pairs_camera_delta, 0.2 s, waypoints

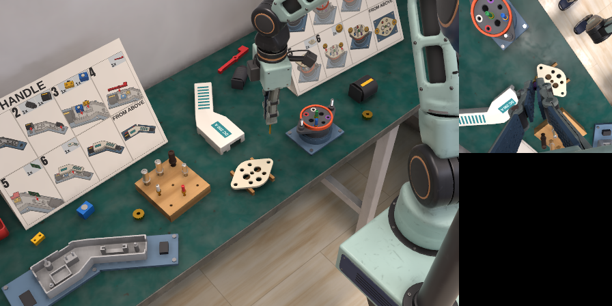R 96 -90 1305, 4 65 76, 25 73 -63, 6. Base. Camera 1116, -4 -65 -76

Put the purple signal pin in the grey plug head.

position x=+47 y=-23 z=+16 rotation rx=+0.3 ry=+0.2 rz=-0.1 grip=-6 | base forward=+0 left=+0 turn_left=+0.0
